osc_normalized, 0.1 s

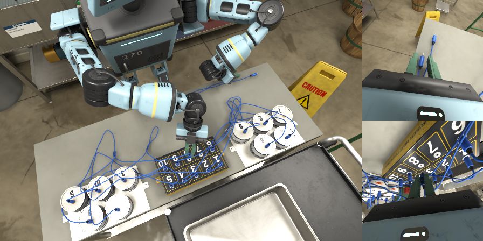R 615 17 106, 49 -27 -83, 48 88 0, 12. L 296 411 36, -6 82 -57, 100 8 1, 25. Base. Camera 825 -92 876, -41 15 -90, 37 93 -1

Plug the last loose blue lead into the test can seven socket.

[0.003, 0.000, -0.024, 0.000, 0.000, 0.000, 1.00, 0.001, -0.004, -0.032, 0.000, 0.000, 0.000, 0.55, 0.000, 0.000, 0.000]
